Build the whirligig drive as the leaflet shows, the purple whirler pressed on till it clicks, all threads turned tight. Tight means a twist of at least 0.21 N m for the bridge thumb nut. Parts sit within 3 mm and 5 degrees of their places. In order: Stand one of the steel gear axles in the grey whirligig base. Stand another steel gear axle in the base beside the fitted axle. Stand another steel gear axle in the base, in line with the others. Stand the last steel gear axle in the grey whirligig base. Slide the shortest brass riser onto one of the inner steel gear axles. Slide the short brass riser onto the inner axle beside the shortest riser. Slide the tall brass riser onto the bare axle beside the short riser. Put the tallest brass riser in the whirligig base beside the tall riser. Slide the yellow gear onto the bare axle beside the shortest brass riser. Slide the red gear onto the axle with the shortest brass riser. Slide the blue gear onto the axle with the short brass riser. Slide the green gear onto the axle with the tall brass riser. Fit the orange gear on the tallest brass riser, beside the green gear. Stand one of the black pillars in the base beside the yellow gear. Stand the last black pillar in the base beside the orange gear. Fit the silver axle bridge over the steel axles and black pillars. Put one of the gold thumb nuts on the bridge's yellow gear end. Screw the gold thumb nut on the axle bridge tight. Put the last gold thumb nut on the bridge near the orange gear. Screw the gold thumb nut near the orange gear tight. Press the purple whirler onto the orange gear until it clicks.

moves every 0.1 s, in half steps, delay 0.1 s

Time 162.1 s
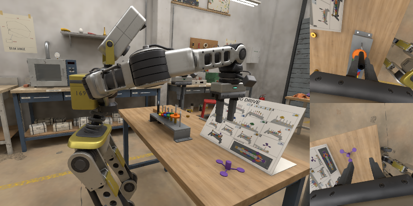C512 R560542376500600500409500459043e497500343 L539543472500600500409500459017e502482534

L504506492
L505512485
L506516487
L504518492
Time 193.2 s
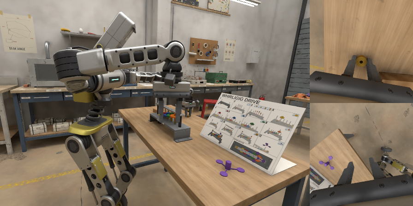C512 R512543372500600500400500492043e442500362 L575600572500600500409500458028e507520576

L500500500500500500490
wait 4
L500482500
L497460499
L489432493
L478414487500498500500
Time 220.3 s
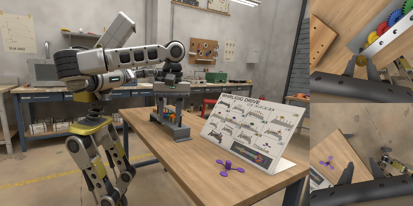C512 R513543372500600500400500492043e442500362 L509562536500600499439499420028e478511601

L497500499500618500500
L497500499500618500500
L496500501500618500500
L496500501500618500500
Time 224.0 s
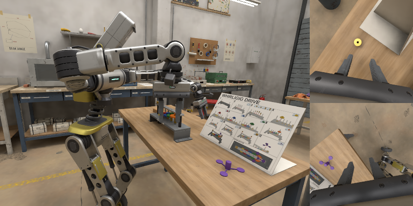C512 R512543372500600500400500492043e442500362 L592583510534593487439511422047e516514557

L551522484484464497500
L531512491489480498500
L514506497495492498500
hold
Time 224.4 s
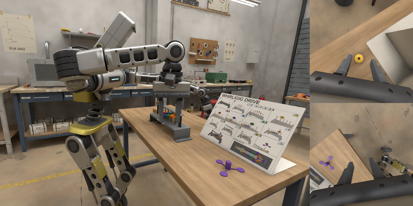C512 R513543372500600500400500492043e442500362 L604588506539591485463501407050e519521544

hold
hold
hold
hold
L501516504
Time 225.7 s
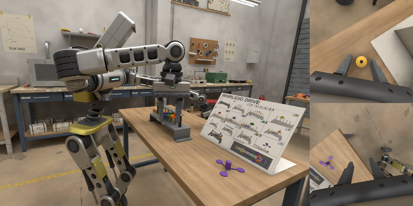C512 R513543372500600500400500492043e442500362 L605599507540591485465500406050e518529539

L500500500500500500460
L500500500500500500460
L500500500500500500468
hold
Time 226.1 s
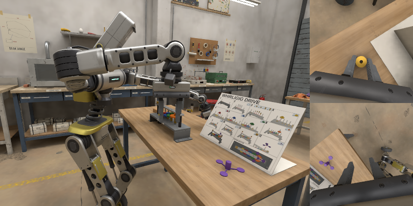C512 R512543372500600500400500492043e442500362 L605599507540590485465500406029e518529539

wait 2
L500484500
L499464498
L492436496
L478416491501502502500
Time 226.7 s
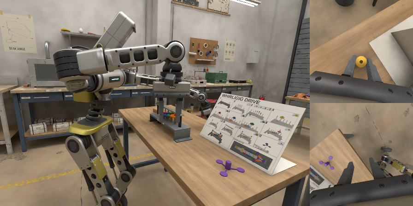C512 R513543372500600500400500492043e442500362 L605594507540590485465500406029e519526541

L455408480501512502500
L432414469501524504500
L414428461501532504500
L403440454501536504500e482454549
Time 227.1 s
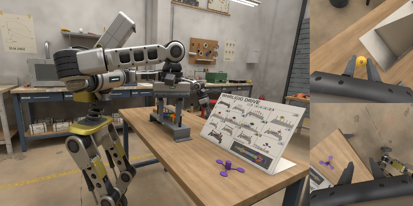C512 R512543372500600500400500492043e442500362 L594574502537591481454500411029e517513553

L395448451501536504500e481458541
L395448451501536504500e481466535
L395450451501536502500e482470528
L395450451499536503500
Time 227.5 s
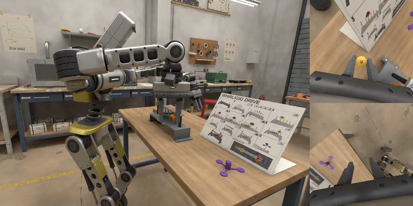C512 R512543372500600500400500492043e442500362 L571563491529592473432501427029e513504563

L395448451498536501500
L398448452498534501500
L405454454496532499500
L417460460496528499500
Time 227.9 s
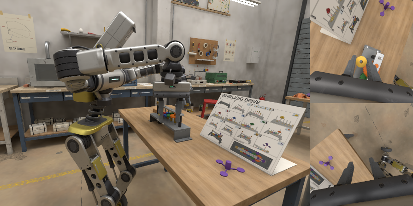C512 R512542372500600500400500492043e442500362 L549551481522591466416500446029e510499567

L440470470498520501500
L462480482500514500500
L482492492
L495498498
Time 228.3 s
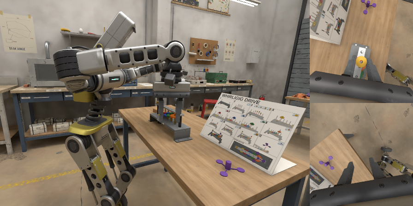C512 R512543372500600500400500492043e442500362 L537546476518591462409500458029e509496567

L499498498498500501500
hold
L502502499
L505512492
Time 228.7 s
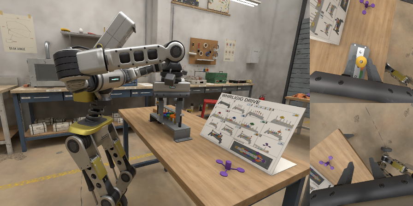C512 R512543372500600500400500492043e442500362 L537546476517591461409500459029e509496567

L510522480
L511530473
L511532473
L510528480499500498500e510502480
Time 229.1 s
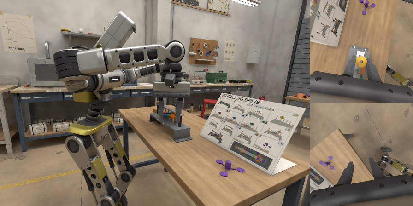C512 R512543372500600500400500492043e442500362 L539551471517591461409500459029e511497563

L504520488
L502516495
L502520499
L500520500
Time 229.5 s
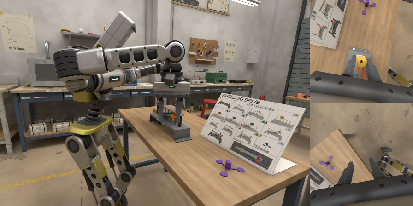C512 R512543372500600500400500492043e442499362 L540556469518590461409500459029e513498560

L500518500
L500516500
L500516500
L500512500
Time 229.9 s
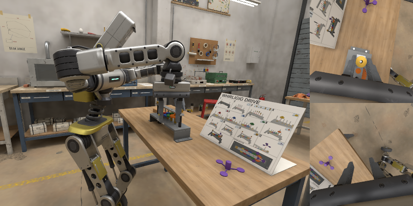C512 R512543372500600500400500492043e442499362 L540559469518590461409500459029e514500560

hold
hold
L497504499500500500511
hold
hold
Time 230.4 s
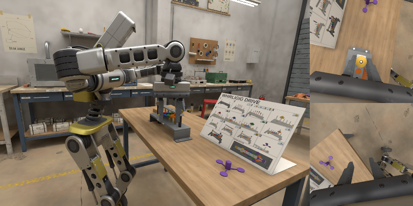C512 R512542372500600500400500492043e442499362 L540560469518590461409500459034e514501560

hold
hold
L501498502503500501500
L501500502506500504500
L502500499508500504500
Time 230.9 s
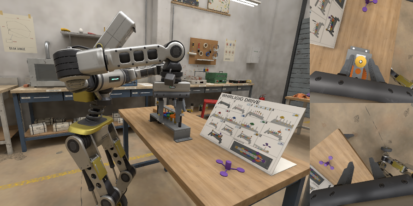C512 R512543372500600500400500492043e442499362 L540561469517591462409500459039e514501560

L500500500508500504500
L500500500507500502500
L500500500507500502500
L500500500508500505500
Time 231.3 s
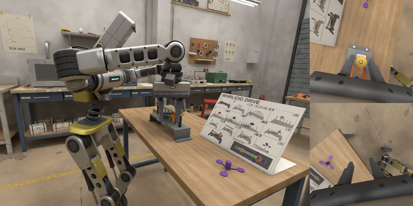C512 R512543372500600500400500492043e442499362 L540561469515593466409500459039e515500557

L501500502510500505500
L500502500510500505500
L498502501510500505500
L499500503512500504500
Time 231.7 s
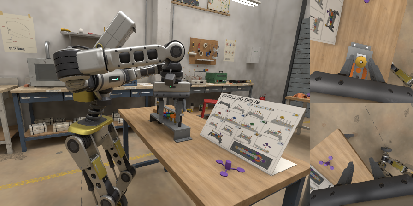C512 R512543372500600500400500492043e442499362 L540561469512596473409500459039e515499553

L501500502512500504500
L500500500510500505500
L500500500510500505500
L500500500511500507500
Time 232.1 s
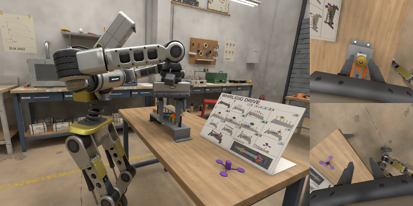C512 R512543372500600500400500492043e442499362 L540561469509598481409500459039e516498548

L500500500510500505500
L498500501510500505500
L501500502510500505500
L501500502510500503500
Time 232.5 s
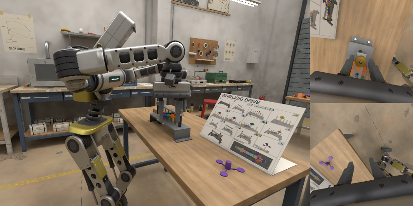C512 R512543372500600500400500492043e442499362 L540561469504599490409500459039e517497544

L500500500508500504500
L500500500507500502500
L500500500505500502500
L501500502505500502500
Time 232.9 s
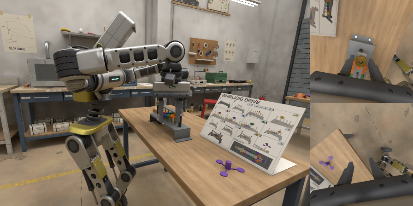C512 R512543372500600500400500492043e442499362 L540561469502600496409500459039e517497540

L500500500506500504500
L500500500505500502500
hold
L500500500
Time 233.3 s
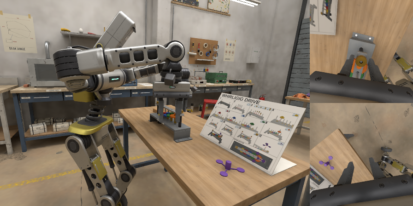C512 R512543372500600500400500492043e442499362 L540561470500600500409500459039e517497538

L500500500500500500460
hold
hold
hold
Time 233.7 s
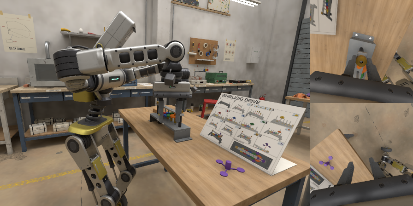C512 R512543372500600500400500492043e442499362 L540561470500600500409500459028e517497537

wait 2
L500502500500544500500
L500502500500588500500
L500502500500604500500e501508504
L500502500500606500500
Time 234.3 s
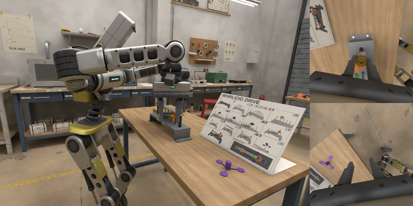C512 R512542372500600500400500492043e442499362 L540561470500600500400500500028e517498538

L500502500500606500500
L500502500500606500500
L500502500500606500500
L500502500500606500500
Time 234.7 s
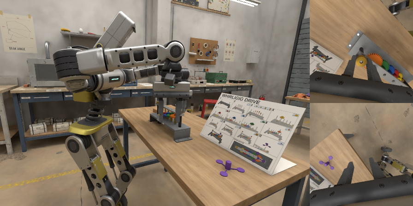C512 R512542372500600500400500492043e442499362 L539561470500600500430500572028e518500538

L500502500500606500500e501504502
L500502500500606500500
L500502500500606500500
L500502500500606500500
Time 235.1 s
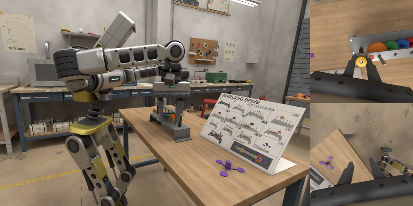C512 R512542372500600500400500492043e442499362 L539561470500600500503500600028e518502539

L500502500500606500500
L500502500500600500500
L500502500500562500500
L500502500500522500500
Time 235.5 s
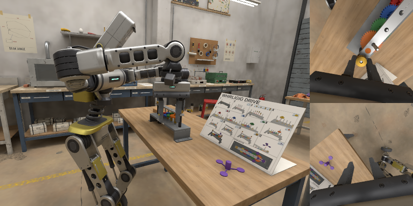C512 R512542372500600500400500492043e442499362 L539561470500600500569500572028e519504539

hold
hold
L500502500500450500511e499490496
L499500498500400500500
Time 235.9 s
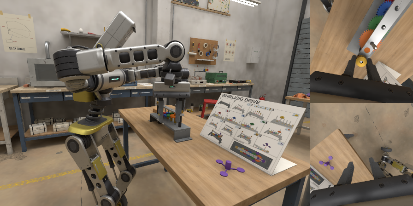C512 R512543372500600500400500492043e442499362 L539561470500600500569500572028e519505539

L501498497500382500500
L500498500500382500500
L500500500500382500500
L499500498500382500500e497488499
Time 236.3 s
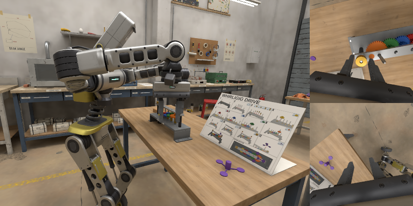C512 R512542372500600500400500492043e442500362 L539561470500600500488500599039e518503539

L501500497500382500500
L502500499500380500500
L500500500500380500500e497484497
L500500500500382500500
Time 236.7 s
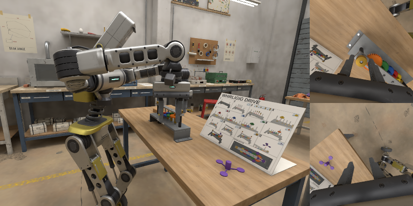C512 R513542372500600500400500492043e442500362 L539561470500600500415500553039e518501538

L502500499499382498500
L503500501499382498500
L500498500500382500500
L500500500500380500500e494482496
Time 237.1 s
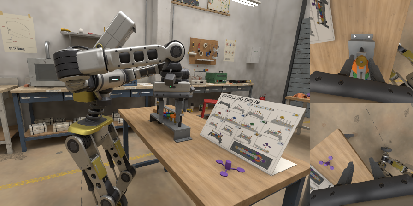C512 R513543372500600500400500492043e442500362 L540561470500600500406500467039e517497538

L502500499500380500500
L501500502500382500500
L501500502500382500500
L500500500500382500500
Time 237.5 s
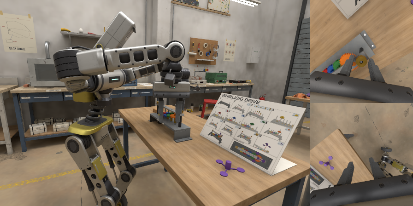C512 R512543372500600500400500492043e442500362 L540561470500600500457500410039e516494537

L500500500500382500500e494478494
L500500500500382500500
L499500503500382500500
L498500501500380500500
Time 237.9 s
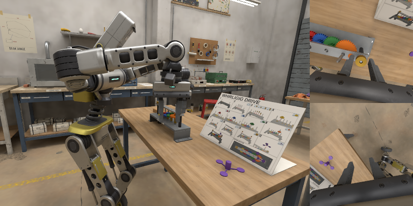C512 R512542372500600500400500492043e442499362 L540561470500600500553500415039e515490536

L500500500500380500500
L500500500500398500460
L500500500500482500500
L500500500500570500500
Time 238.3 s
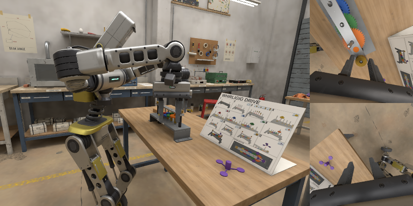C512 R512543372500600500400500492043e442500362 L540561470500600500597500475029e514487535

L502500499500610500500e506514504
L502500499500618500500
L502500499500620500500
L502500499500620500500
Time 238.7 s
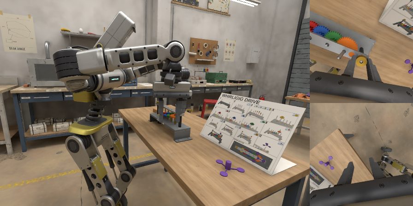C512 R512543372500600500400500492043e442500362 L540561470500600500549500413029e515489536

L502500499500618500500
L502500499500618500500
L501500497500618500500
L499500498500618500500e503510501
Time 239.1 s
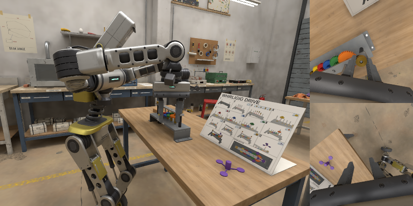C512 R512542372500600500400500492043e442500362 L540561470500600500462500407029e516494537

L499500498500620500500
L499500498500620500500
L499500498500618500500
L499500498500618500500
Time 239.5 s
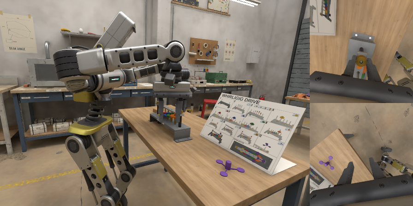C512 R512542372500600500400500492043e442500362 L540561470500600500404500472029e517497537

L499500498500620500500
L500500500500620500500e501506504
L500500500500618500500
L500500500500618500500
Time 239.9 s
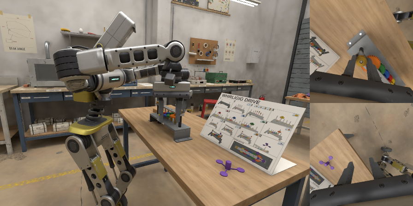C512 R513542372500600500400500492043e442500362 L539561470500600500418500557029e518500538

L500500500500620500500
L500500500500620500500
L500500500500618500500
L500500500500618500500e501506502
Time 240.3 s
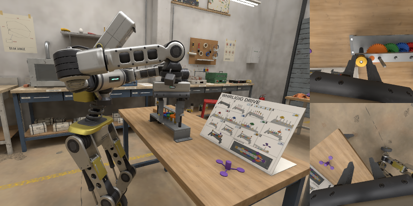C512 R512542372500600500400500492043e442499362 L539562470500600500494500600029e518503539

L500500500500620500500
L500500500500612500500
L500500500500568500500
L500500500500524500500
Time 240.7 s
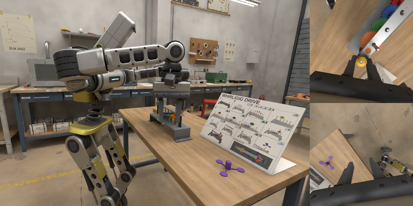C512 R512543372500600500400500492043e442500362 L539562470500600500564500577029e519505539

hold
hold
L500500500500450500511
L500500500500400500500e499488496
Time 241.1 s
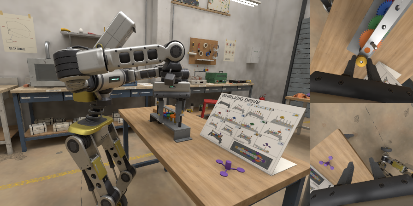C512 R512542372500600500400500492043e442500362 L539562470500600500569500573034e519505539

L499500498500382500500
L499498498500382500500
L500500500500382500500
L500500500500382500500e497488499
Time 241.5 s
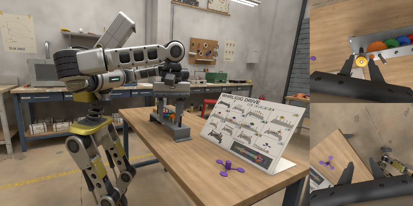C512 R512543372500600500400500492043e442500362 L539561470500600500499500600040e518503539

L499500498500382500500
L501500497500382500500
L502500499498380501500
L501500502500380500500e496482499
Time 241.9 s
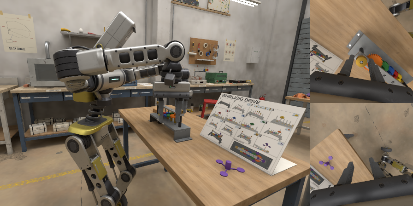C512 R512543372500600500400500492043e442500362 L539562469500600500415500553040e518501538

L501500502500382500500
L501500497500382500500
L502500499500382500500
L501500502500382500500
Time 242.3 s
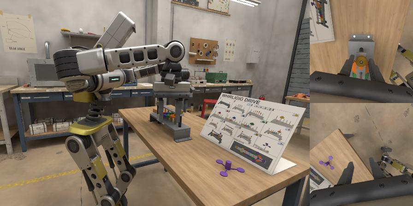C512 R512543372500600500400500492043e442500362 L540562470500600500406500467040e517498538

L500500500500382500500
L500500500500380500500e494480496
L500500500500380500500
L501500502500382500500
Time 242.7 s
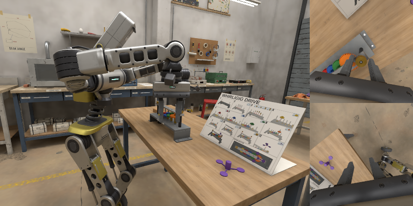C512 R513542372500600500400500492043e442500362 L540562470500600500457500410040e516495537

L501500502500382500500
L499498503500382500500
L498500501500382500500
L500500500500382500500e491476488
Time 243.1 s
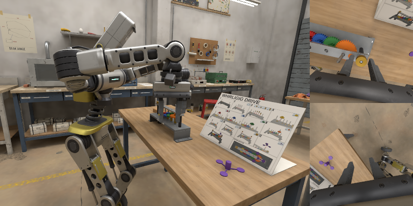C512 R512543372500600500400500492043e442500362 L540561470500600499553499415040e515491536

L500500500500382500500
L498500501500398500460
L498500501501480502500
L502500499501568502500
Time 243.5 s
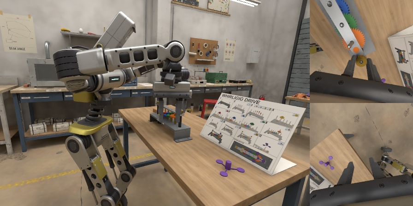C512 R512542372500600500400500492043e442500362 L540562470500600500596499473029e513486535

L502500499500610500500
L502500499500618500500
L502500499500620500500
L502500499500620500500
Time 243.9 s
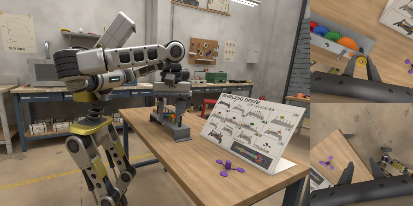C512 R512543372500600500400500492043e442500362 L540562470500600500549500413029e515490536

L502500499500618500500e503510503
L501500497500618500500
L499500498500618500500
L499500498500618500500
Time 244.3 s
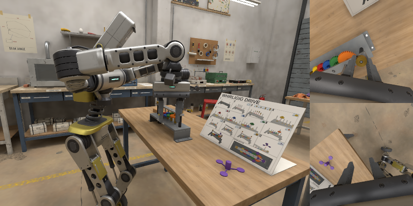C512 R512542372500600500400500492043e442500362 L540562470500600500462500407029e516494537

L499500498500620500500
L499500498500620500500
L499500498500620500500
L499500498500618500500e501508504
